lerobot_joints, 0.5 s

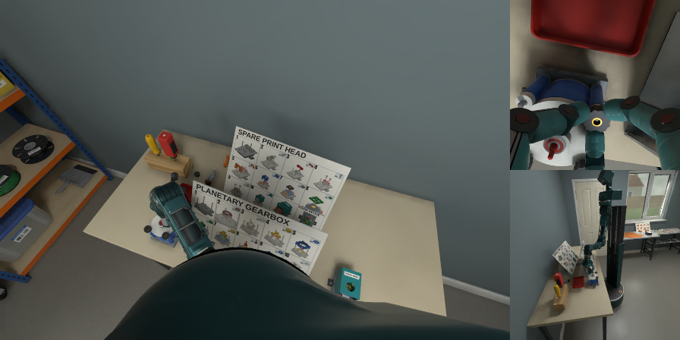R joints -22 13 92 12 -67 162, 486 184 95, 0 1 -100, -78 -62 -1, 18, tips 0 -15 151, 15 9 152, -18 10 152. Torso joints 828. Base. Camera 102 -16 861, 55 -13 -83, -23 -97 0
{"j1.pos": -21.7, "j2.pos": 13.5, "j3.pos": 92.2, "j4.pos": 11.8, "j5.pos": -66.9, "j6.pos": 162.4, "grip.pos": 12, "thumb_x.pos": 0.0, "thumb_y.pos": -14.5, "thumb_z.pos": 150.9, "index_x.pos": 15.2, "index_y.pos": 8.8, "index_z.pos": 151.6, "middle_x.pos": -17.8, "middle_y.pos": 10.3, "middle_z.pos": 152.0, "t1.pos": 827.8, "forward.pos": 0.0, "left.pos": 0.0, "turn_left.pos": 0.0}

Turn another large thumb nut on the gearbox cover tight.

{"j1.pos": -21.9, "j2.pos": 13.3, "j3.pos": 92.7, "j4.pos": 11.3, "j5.pos": -67.3, "j6.pos": 163.2, "grip.pos": 17, "thumb_x.pos": 0.0, "thumb_y.pos": -18.2, "thumb_z.pos": 150.8, "index_x.pos": 18.2, "index_y.pos": 11.0, "index_z.pos": 151.4, "middle_x.pos": -21.0, "middle_y.pos": 12.0, "middle_z.pos": 152.0, "t1.pos": 827.8, "forward.pos": -0.1, "left.pos": 0.0, "turn_left.pos": 0.0}
